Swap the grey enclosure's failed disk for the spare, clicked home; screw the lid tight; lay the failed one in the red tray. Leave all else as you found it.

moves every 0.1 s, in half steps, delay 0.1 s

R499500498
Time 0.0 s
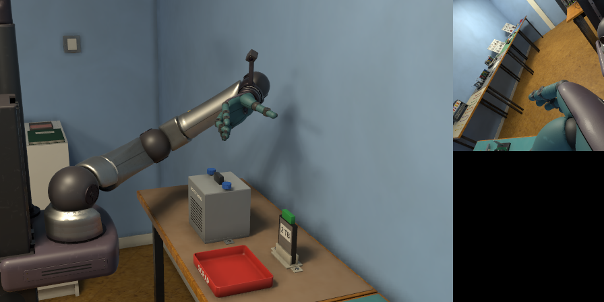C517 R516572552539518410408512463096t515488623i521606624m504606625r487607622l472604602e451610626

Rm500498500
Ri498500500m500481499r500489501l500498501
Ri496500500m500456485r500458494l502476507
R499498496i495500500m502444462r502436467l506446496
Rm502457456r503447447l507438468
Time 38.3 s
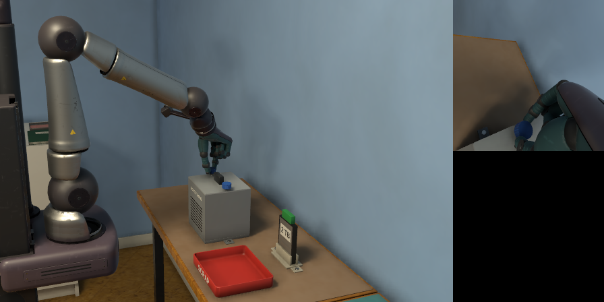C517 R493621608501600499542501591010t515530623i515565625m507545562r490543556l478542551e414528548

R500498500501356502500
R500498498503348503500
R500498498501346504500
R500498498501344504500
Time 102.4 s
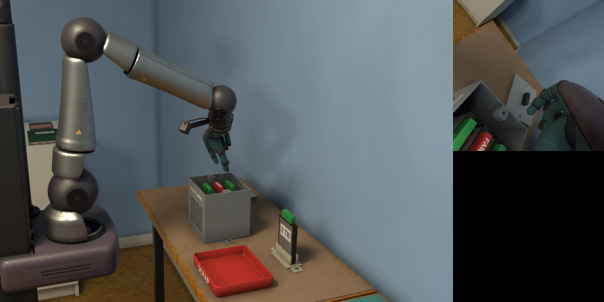C517 R499617603528595512461500592036t515512624i515582625m506544574r490540566l478539560e424528552

R495556455500506502500
R498554483498504500500
R500542494
R499532496
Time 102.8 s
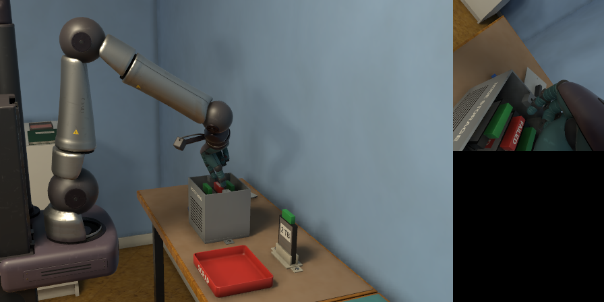C517 R498625595528595511464500593036t515512624i515582625m506544574r490540566l478539560e423528551

R499524498500500500500t500512500i500488500
hold
Rt500511500i500488500
Rt501504499i501494499l501500499
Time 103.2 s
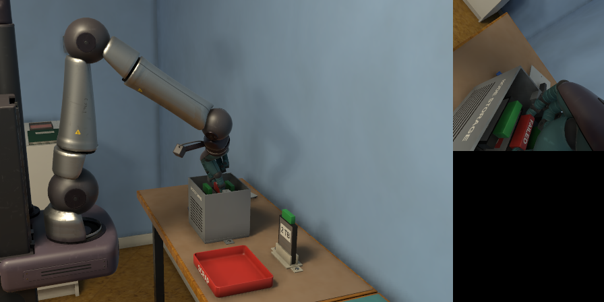C517 R498629595528595511464500593028t514517624i515575626m506544574r490540566l479539559e426529552

Rt502516497i503482496m500500497r500500498l501501498
Rt503528492i504471491r500500497l501500497
Rt503531491i504469490m500500497l501500497
Rt503532491i504468490m500500497r500500497l501500497
Rm500500497r500500497
R500492498t504532491m500500497l500500498
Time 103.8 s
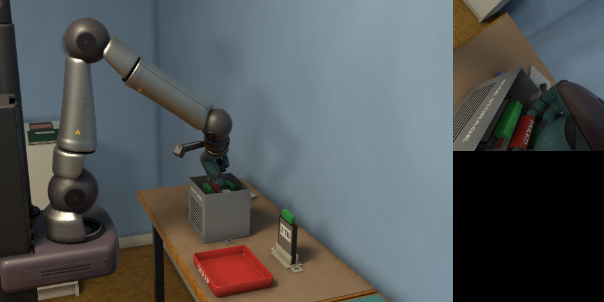C517 R498629595528595511464500593026t514518624i514574625m507544570r490540562l479539556e426529552

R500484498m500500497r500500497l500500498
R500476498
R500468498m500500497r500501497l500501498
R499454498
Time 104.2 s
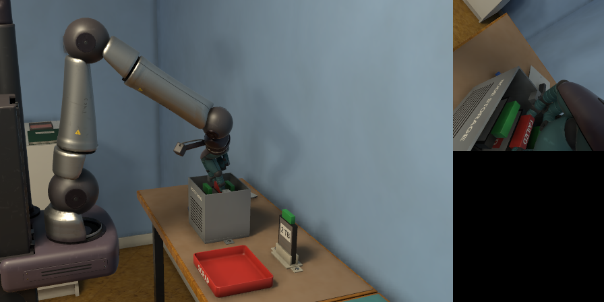C517 R498627595528595511464500593026t515518624i514574625m507544567r490540559l479539554e425529552

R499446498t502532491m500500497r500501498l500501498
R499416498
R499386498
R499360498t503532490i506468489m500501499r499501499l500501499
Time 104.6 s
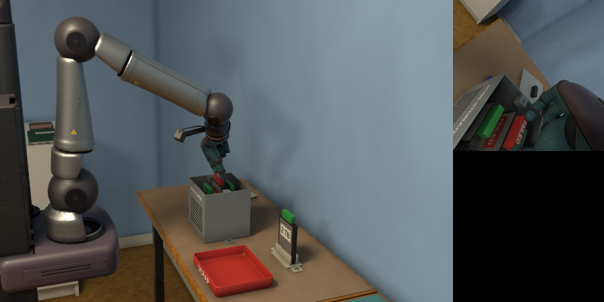C517 R498614595528595511464500593000t516540619i518551619m507544563r490541557l479540552e419528549

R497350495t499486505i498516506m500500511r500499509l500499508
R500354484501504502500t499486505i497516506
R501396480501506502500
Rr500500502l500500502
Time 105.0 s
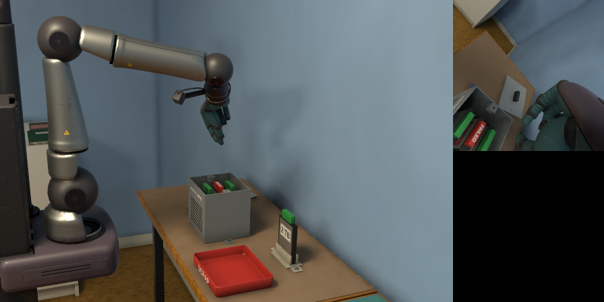C517 R498591593528595511465499594011t515528624i516565625m507543574r490540566l478539559e412528547

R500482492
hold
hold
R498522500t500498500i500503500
